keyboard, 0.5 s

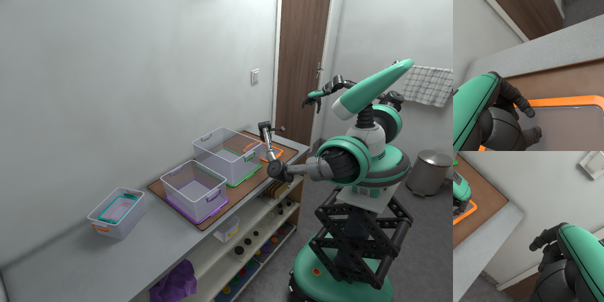R 480 623 1416, -11 99 8, -81 -13 57, 55, tips 15 -1 125, 15 94 125, 6 44 74, -10 40 66, -22 39 59. L 219 836 1359, 1 100 1, -23 1 -97, 5, tips 15 -32 124, 16 -61 126, 6 -44 74, -10 -40 67, -21 -39 60. Base. Camera 866, -3 54 84, 100 6 0

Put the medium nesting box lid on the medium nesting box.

L> d1 f13 w3 index -1 0 0
